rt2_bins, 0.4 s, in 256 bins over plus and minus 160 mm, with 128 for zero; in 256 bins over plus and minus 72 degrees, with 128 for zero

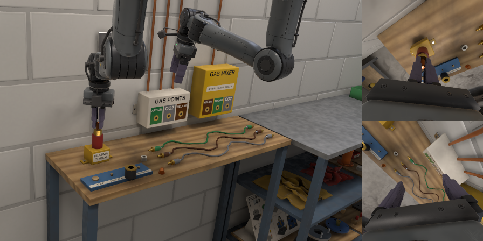R 426 -211 298, 18 6 -98, 87 -47 13, 94. L 457 84 136, 0 0 -100, -63 -78 0, 12. Base. Camera -637 682 636, 70 -62 -35, -63 -77 11

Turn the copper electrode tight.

0 128 128 128 128 128 128 0 128 128 128 128 128 88 255 128 128 128
